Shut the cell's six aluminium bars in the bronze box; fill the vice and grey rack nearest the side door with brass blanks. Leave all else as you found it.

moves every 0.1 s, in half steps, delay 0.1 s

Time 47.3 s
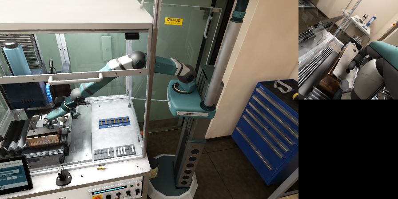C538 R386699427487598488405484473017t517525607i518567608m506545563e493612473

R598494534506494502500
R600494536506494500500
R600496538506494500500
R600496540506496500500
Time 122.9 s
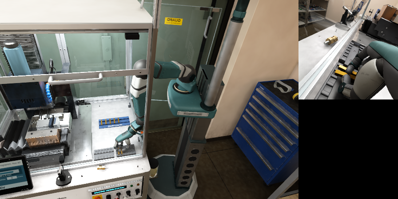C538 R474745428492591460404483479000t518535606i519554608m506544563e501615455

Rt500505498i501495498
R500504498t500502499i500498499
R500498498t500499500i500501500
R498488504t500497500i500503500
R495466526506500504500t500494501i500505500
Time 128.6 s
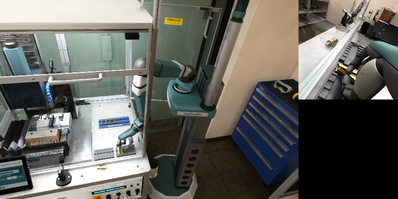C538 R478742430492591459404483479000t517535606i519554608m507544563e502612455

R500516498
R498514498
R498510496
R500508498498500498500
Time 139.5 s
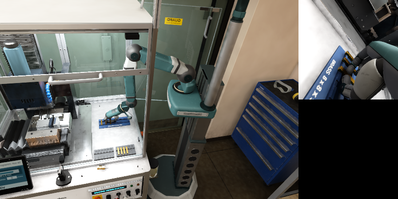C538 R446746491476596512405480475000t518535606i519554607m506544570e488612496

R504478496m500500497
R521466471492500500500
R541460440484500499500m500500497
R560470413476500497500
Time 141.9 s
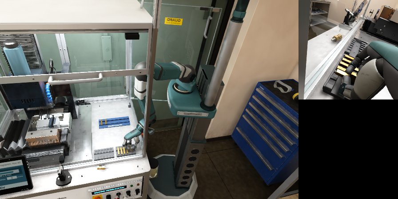C538 R487744431494590456404483479000t517535606i519554608m506545563e502617452

R500508498
R500508500
hold
hold
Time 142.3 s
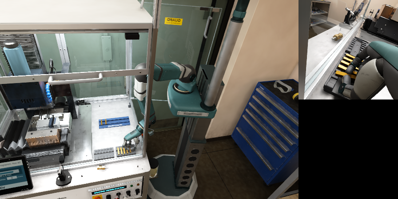C538 R487745431494590456404483479000t518535606i519554608m506545563e502618452

R500504500t501505498i501495498
R500502500t500502499i500498499
R500498500t500499500i500501500
R496488504t500497500i500503500
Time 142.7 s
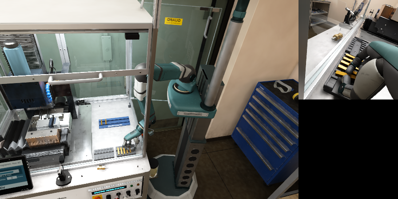C538 R487745431494590456404483479000t518535606i519554608m506545563e502618452

R481466523506502504500t500494500i500505500
R462450550512504507500t499492500i498511499m500499505
R439460579521508511500t500496500i499508500m500499506
R422482601526508511500t500500501m500500506
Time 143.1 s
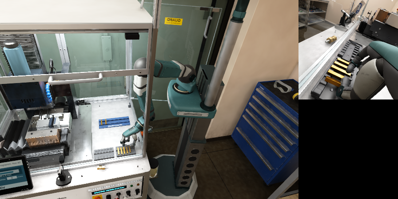C538 R482739436490591461404481480009t518529606i518560607m506544564e501611457

R413496612530508511500t500502500m500500506
R409498614532508511500m500500505
R409496616532506509500m500500504
R409496616532504507500
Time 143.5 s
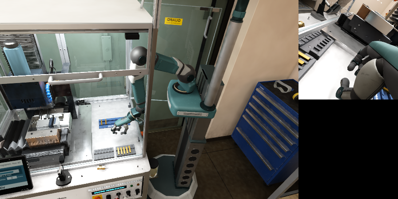C538 R465737458481596481404477481011t518529606i518565608m506544572e495605475

R409496618534502505500
R413502612532500503500
R434522589524500501500
R459542560516500501500
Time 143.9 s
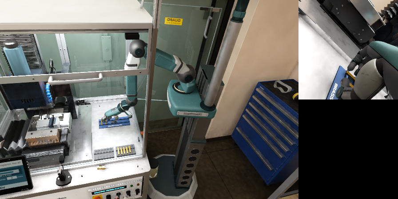C538 R446737482477597504405479478010t518529606i518565608m506544574e492603491

R481536531
hold
hold
hold
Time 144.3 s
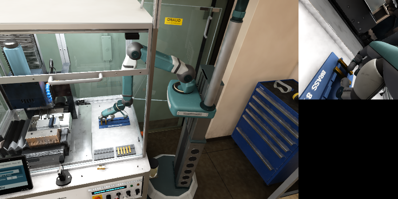C538 R440743490477597511405480476010t518529606i518565608m506544574e489609496

hold
hold
R496510496t500505500i500495500
R494518494
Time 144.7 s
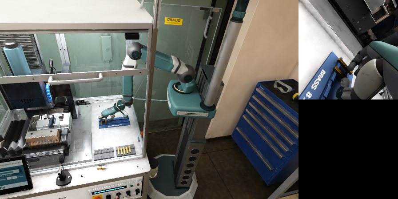C538 R440743490477597511405480476010t518529606i518565608m506544574e489609496

R494516496i500495500
R498510498t500502500i501495500
Ri501495500
R500500500500500500500t500502500i501495500
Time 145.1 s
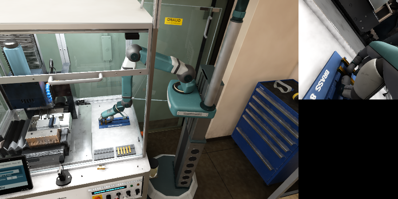C538 R439746490477597511405480476003t518534606i518559608m506544574e488612495

R500500500t500503500i500495500
Rt500499500i500499500
Rt500501498i500498498m500500499
Rt501504497i501495496m500500497
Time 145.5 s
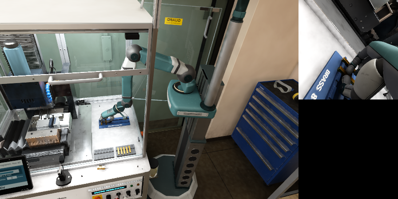C538 R439746490477597511405480476000t517535607i519555609m506544574e488612495

Rt501507497i501494496
Rm500500497
R500496500t501507497i501494497m500500497
R500492500i501493497m500500497
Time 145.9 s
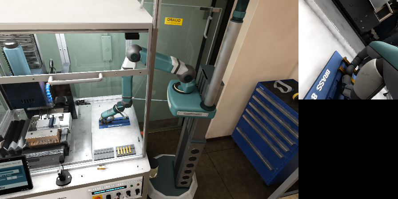C538 R439746490477597511405480476000t518535606i519554607m507544571e488613495

R500484500m500500497
R506476496498500500500m500500497
R529466471492500500500
R554460442482502499500m500500497
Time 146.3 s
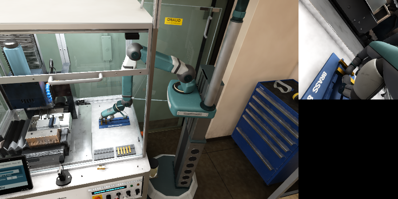C538 R440743489477597511405480476000t518535606i519554608m507544567e489609495

R577472419476502497500
R588486404470500497500
R594494398468498497500m500501498
R594496398468496493500
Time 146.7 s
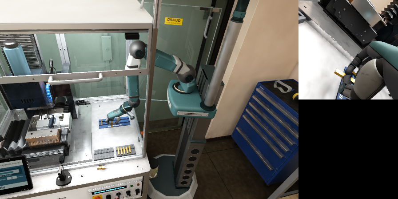C538 R454737473478597495405477481000t518535606i519554608m507544564e493604485

R596496398470494491500
R596496396470492489500
R595496394470490489500
R592500396469490487500
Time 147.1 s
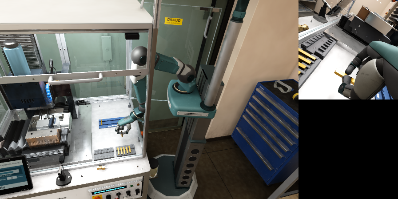C538 R474735452484595473404479482000t518535606i519554608m507545563e498605469

R572518417475492489500
R552536444484494491500
R527528471492496494500
R509512488
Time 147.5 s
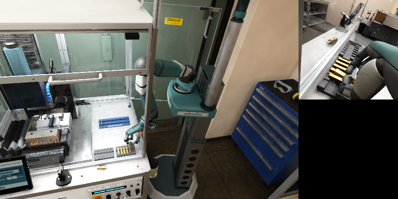C538 R489737436492590457404482480000t518535606i519554608m507545563e503612454

hold
hold
R502508498
R502516496498500500500
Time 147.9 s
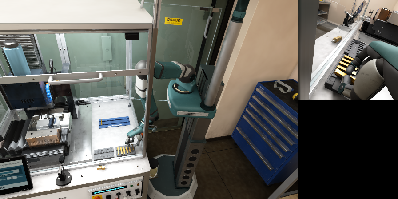C538 R491740433494589455404483479000t518535606i519554608m507545563e504614452

R502518498
R500514498
R500512500
R500510498
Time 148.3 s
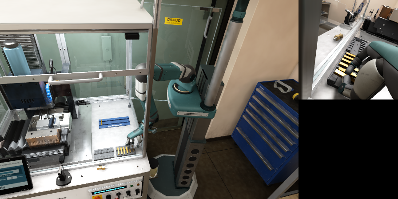C538 R491743432494589454404483480000t518535606i519554608m507545563e503618451

R498506500
hold
hold
R500500500
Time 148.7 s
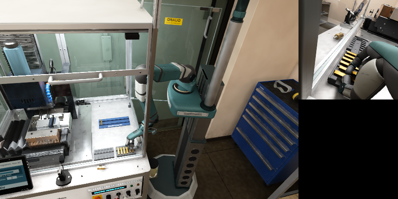C538 R491745432494589454404483480000t518535606i519554608m507545563e502619451

Rt500506497i501495497
R500498500t500502499i500498499
R500496500t500499500i500501500
R500492500t500496501i499503500
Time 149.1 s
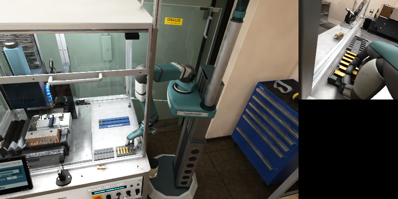C538 R491745432494589454404483480000t518535606i519554608m507545563e502619451

R496484504t500494501i499506500
R483466517504502504500t500495500i499510500m500499505
R462452536510504506500m500498507
R437464561520508507500m500498507
